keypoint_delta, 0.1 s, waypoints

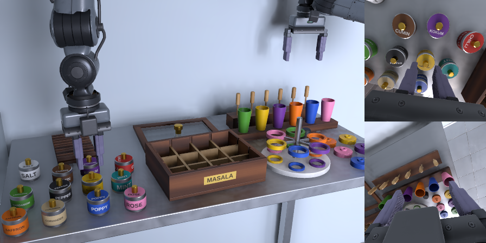R 376 262 1198, 0 100 0, 100 0 8, 94. L -202 399 762, 1 100 0, 92 0 39, 32. Base. Camera 479, 0 37 93, 100 0 0

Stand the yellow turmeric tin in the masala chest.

R501500501 L500528500496500498504500502 B501500500
